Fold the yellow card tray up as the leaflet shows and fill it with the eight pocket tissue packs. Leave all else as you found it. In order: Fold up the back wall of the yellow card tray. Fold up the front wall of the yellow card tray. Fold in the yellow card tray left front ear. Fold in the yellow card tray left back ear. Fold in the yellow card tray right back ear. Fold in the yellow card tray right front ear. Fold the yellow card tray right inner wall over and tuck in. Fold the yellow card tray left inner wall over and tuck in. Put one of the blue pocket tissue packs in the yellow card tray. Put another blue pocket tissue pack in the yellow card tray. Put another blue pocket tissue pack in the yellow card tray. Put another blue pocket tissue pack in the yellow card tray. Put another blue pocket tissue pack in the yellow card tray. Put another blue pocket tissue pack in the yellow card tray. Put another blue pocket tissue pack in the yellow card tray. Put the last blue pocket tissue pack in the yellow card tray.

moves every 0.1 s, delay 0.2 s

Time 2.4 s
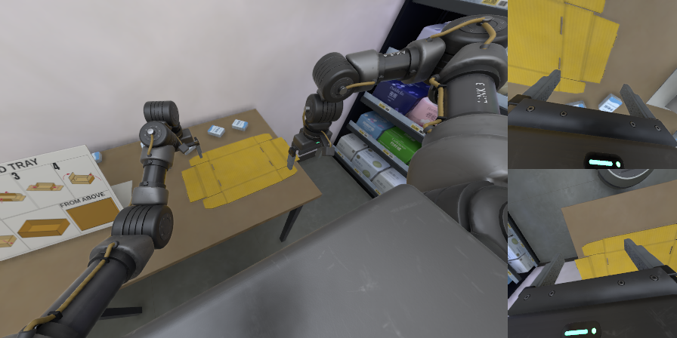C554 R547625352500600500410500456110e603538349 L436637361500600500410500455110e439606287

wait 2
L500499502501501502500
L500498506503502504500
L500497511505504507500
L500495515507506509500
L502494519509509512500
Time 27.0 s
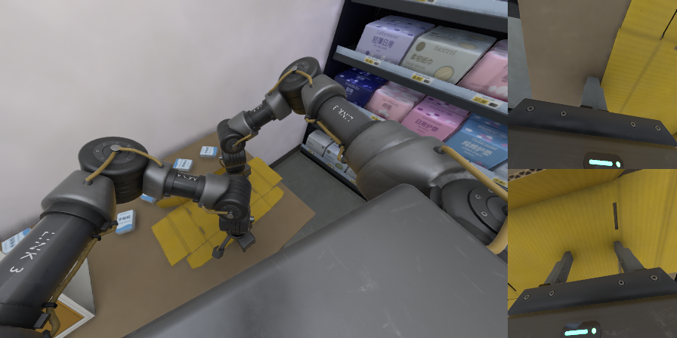C553 R486668349500600501575500566076e532560359 L490668296500600500434499575000e437571303

hold
L494504507
hold
hold
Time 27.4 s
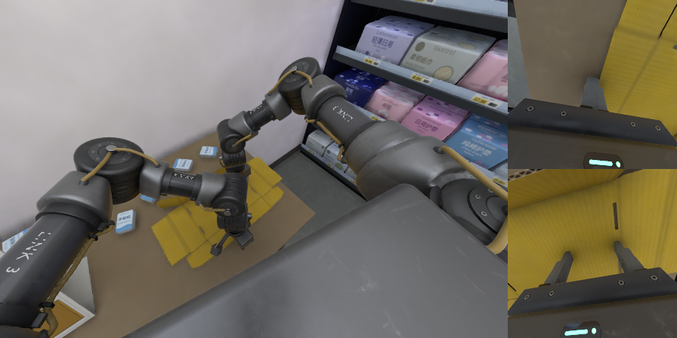C553 R485668350500600501575500566076e532560359 L489668297501600500434501575000e435571303

L495501507
L494497508
L494492507
L494487508
L494485510
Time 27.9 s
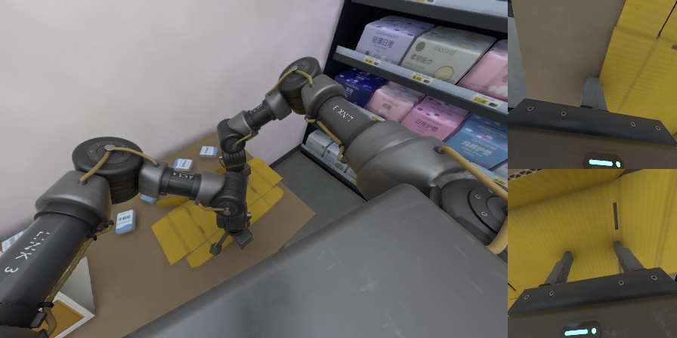C553 R485667350500600501575500566076e532560359 L488667298500600499434501575000e435571303

L492483512
L490482515
L487481518
L485483521
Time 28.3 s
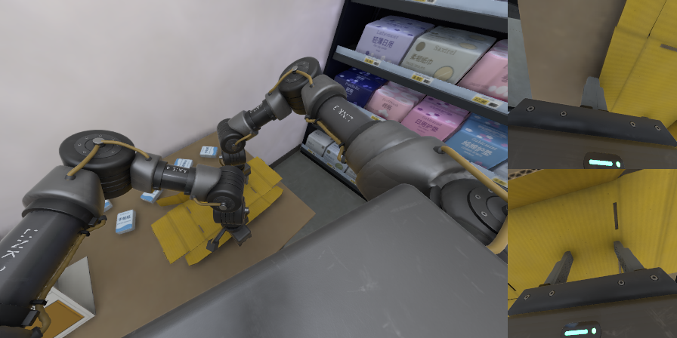C553 R485667350499600501576500565076e532560359 L487662299500600499434501575000e433567304

L484487521
L484492519
L484495519
L484500519
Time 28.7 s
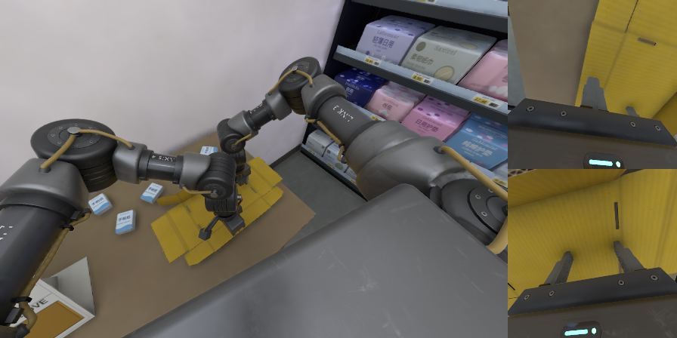C554 R485667350500600501576500565076e533560359 L482656305500600500434500575000e428561303

L484504520
L485508519e493499499
L487511517
L489513514
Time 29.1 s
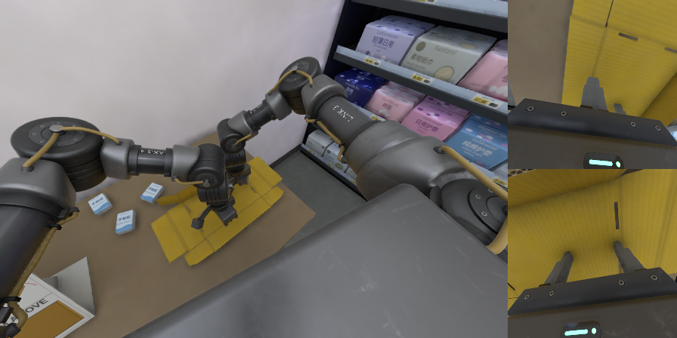C554 R485667350499600501576500565076e533560359 L476656312500600500434500575000e423559303

L490515512
L492515510
L494514508
L497511505
